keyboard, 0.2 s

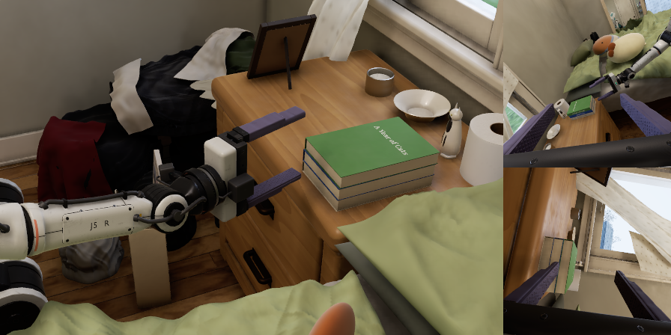R 73 603 916, 76 1 65, 1 -100 0, 109. L -239 333 1255, 63 28 -72, -77 37 -53, 128. Camera 717, 0 58 82, 100 -1 0

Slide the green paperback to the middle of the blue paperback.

R> a17 r18 s15 z19
